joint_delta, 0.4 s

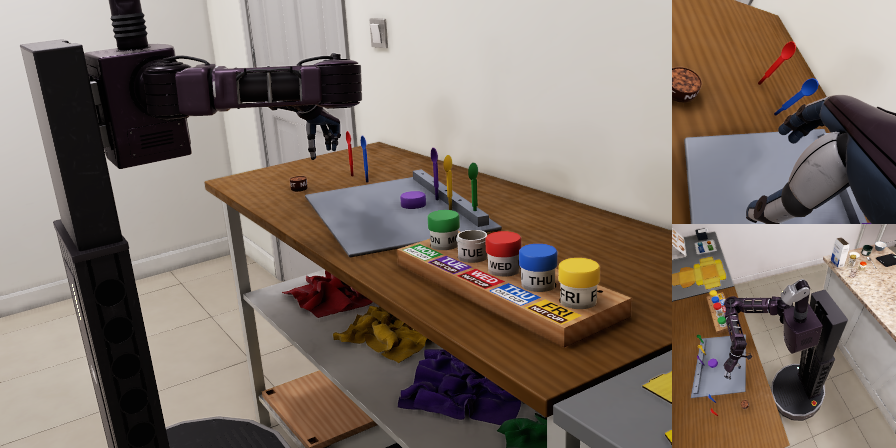R joints 87 32 -97 121 -131 67 -112, 456 16 134, 1 0 -100, 86 51 0, 67, tips 13 -1 104, 20 79 105, 6 79 105, -8 34 55, -17 33 50. Torso joints 698. Base. Camera -276 -1503 549, 42 84 -34, 88 -47 -9

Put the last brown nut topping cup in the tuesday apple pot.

R529316432359520403490501t500500500i500501500m500501500r500500500l500500500 T501 B500500500
